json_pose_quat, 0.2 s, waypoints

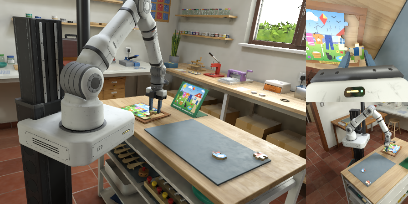R 88 524 63, 0 0 -100, 99 -10 0, 43. Base. Camera 617 -569 507, -42 85 -31, 88 47 8
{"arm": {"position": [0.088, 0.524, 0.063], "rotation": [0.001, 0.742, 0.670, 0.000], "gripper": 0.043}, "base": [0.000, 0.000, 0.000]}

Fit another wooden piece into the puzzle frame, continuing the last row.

{"arm": {"position": [0.065, 0.530, 0.050], "rotation": [0.001, 0.800, 0.600, 0.000], "gripper": 0.033}}
